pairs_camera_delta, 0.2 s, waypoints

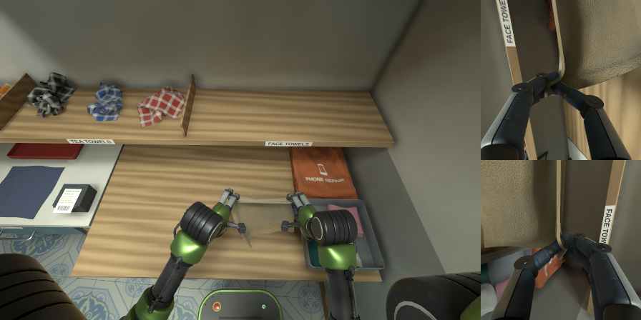R 172 134 721, -19 -36 91, -12 -92 -38, 0, tips 0 -4 146, 12 9 147, -12 11 147. L -26 133 723, 33 -32 89, -21 89 40, 0, tips 0 -6 141, 12 -11 149, -12 -19 143. Base. Head 0 54. Camera 968, 0 -58 -81

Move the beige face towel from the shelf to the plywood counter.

R: position x=-33 y=+40 z=+23 rotation rx=-3.4 ry=+0.4 rz=-0.8 thumb thumb_x=+0 thumb_y=+34 thumb_z=-25 index index_x=+0 index_y=-28 index_z=-16 middle middle_x=+0 middle_y=-30 middle_z=-16 | L: position x=-33 y=+40 z=+22 rotation rx=-3.7 ry=-1.7 rz=+0.7 thumb thumb_x=+0 thumb_y=-23 thumb_z=-18 index index_x=+0 index_y=+36 index_z=-21 middle middle_x=+0 middle_y=+6 middle_z=-2 | base forward=+0 left=+0 turn_left=+0.0 | head pan=+0.8 tilt=+0.0
